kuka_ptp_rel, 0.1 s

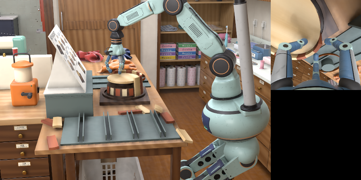R joints 25 26 81 6 65 40, 490 -219 133, -1 2 -100, 40 -92 -2, 54, tips 0 -35 147, 30 18 147, -31 18 147. Torso joints 180. Base. Camera 464 1737 633, -4 -95 -30, -100 4 0

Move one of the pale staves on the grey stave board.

PTP_REL {A1 0.06, A2 -0.37, A3 -0.30, A4 -0.02, A5 0.67, A6 0.02}
GRIP(54.8)
SET_middle({middle_x 0.2, middle_y -1.1, middle_z -0.4})
